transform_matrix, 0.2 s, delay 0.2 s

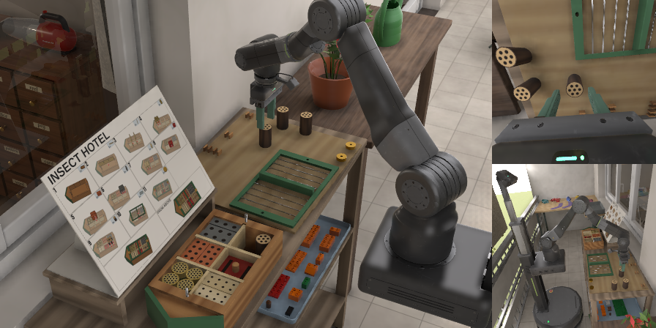R 594 -295 937, 0 0 -100, 7 100 0, 54. Base. Camera -94 1282 1995, 35 -74 -58, -90 -43 0
matrix: -0.998 0.069 -0.001 0.594 0.069 0.998 0.002 -0.295 0.001 0.002 -1.000 0.937; gripper: 0.054
base: 0.000 0.000 0.000

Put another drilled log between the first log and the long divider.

matrix: -0.998 0.069 0.000 0.594 0.069 0.998 0.002 -0.295 0.000 0.002 -1.000 0.917
